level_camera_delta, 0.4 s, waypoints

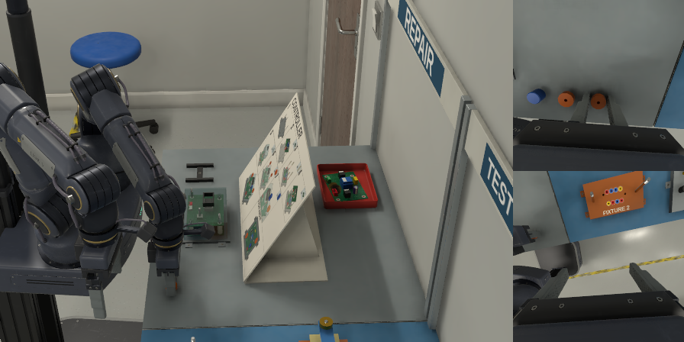R -270 937 1019, 0 100 0, -7 0 -100, 110. L -188 1137 1251, 0 100 0, 4 0 -100, 31. Base. Camera 2002, 0 55 83, 100 0 0

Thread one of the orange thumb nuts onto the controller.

R500500500 L500495500500500500483 B500500500
